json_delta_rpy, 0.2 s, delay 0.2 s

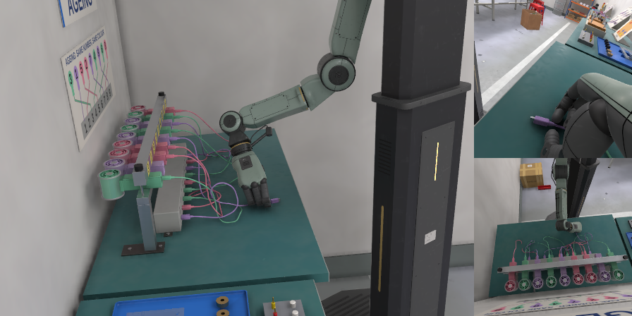R 154 320 -1, -13 -24 -96, -87 49 0, 4, tips 22 40 129, 24 73 130, 8 52 89, -13 48 80. Base. Camera -986 1089 713, 80 -47 -38, -53 -84 -7

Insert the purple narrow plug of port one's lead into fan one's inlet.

{"arm": {"position": {"x": -4.1, "y": 1.9, "z": 0.0}, "rotation": {"roll": 0.1, "pitch": -0.1, "yaw": 2.5}}}
